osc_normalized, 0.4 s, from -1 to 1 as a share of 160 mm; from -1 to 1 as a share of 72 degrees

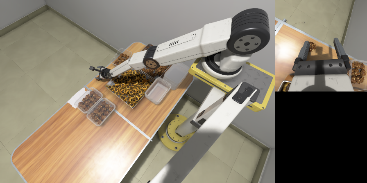R 721 175 51, 81 9 -57, 41 -79 46, 68. Camera 149 431 875, 28 -35 -90, -78 -63 0

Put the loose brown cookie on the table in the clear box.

[-0.009, -0.052, -0.001, 0.010, 0.033, -0.024, -1.00]
